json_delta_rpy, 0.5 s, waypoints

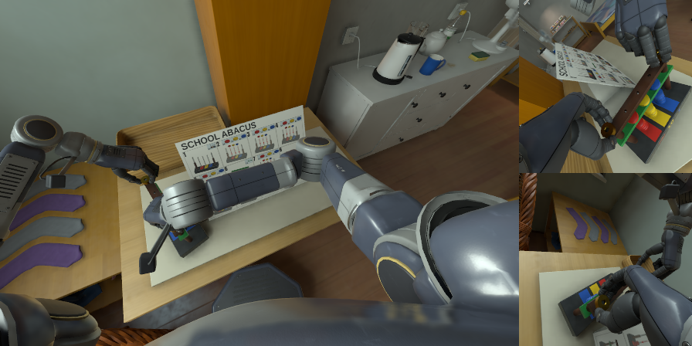R 294 180 189, 0 -1 -100, 52 85 -1, 19, tips 16 30 124, 24 64 125, 6 64 125, -10 40 62, -21 40 56. L 459 271 189, 0 0 -100, -7 100 0, 20, tips 16 -29 124, 23 -64 124, 6 -65 125, -9 -40 64, -21 -39 58. Base. Head -11 57. Camera 101 -11 688, 53 -11 -84, -20 -98 0

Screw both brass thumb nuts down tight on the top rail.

{"right": {"position": {"x": 0.8, "y": -0.6, "z": 0.5}, "rotation": {"roll": 0.2, "pitch": -0.6, "yaw": -38.2}, "grip": 0.04, "thumb": {"thumb_x": 0.4, "thumb_y": 11.9, "thumb_z": -3.0}, "index": {"index_x": -1.0, "index_y": -7.1, "index_z": -1.8}, "middle": {"middle_x": 0.0, "middle_y": -7.4, "middle_z": -2.3}, "ring": {"ring_x": 0.1, "ring_y": 1.0, "ring_z": -4.4}, "little": {"little_x": 0.0, "little_y": 0.5, "little_z": -3.2}}, "left": {"position": {"x": 0.3, "y": -1.3, "z": 0.8}, "rotation": {"roll": 0.1, "pitch": -0.3, "yaw": -37.8}, "grip": 0.05, "thumb": {"thumb_x": -0.9, "thumb_y": -18.9, "thumb_z": -6.0}, "index": {"index_x": -0.8, "index_y": 8.6, "index_z": -2.1}, "middle": {"middle_x": 0.0, "middle_y": 9.4, "middle_z": -3.3}, "ring": {"ring_x": -0.6, "ring_y": -0.6, "ring_z": -5.7}, "little": {"little_x": 0.3, "little_y": -0.1, "little_z": -4.4}}, "base": {"forward": 0.1, "left": -0.2, "turn_left": 0.0}, "head": {"pan": -0.2, "tilt": 0.0}}
